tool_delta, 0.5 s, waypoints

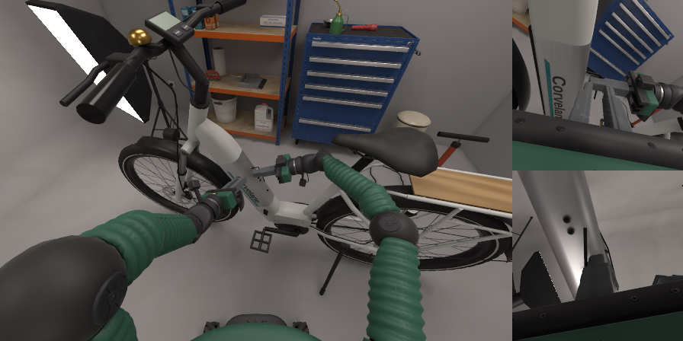R -2 566 565, -91 39 15, -15 3 -99, 0. L -58 510 472, 43 27 86, 85 -44 -29, 18. Base. Head 0 44. Camera 1235, 0 70 72, 100 0 0

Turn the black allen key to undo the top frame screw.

R497458495515518508500 B500500500 E499500
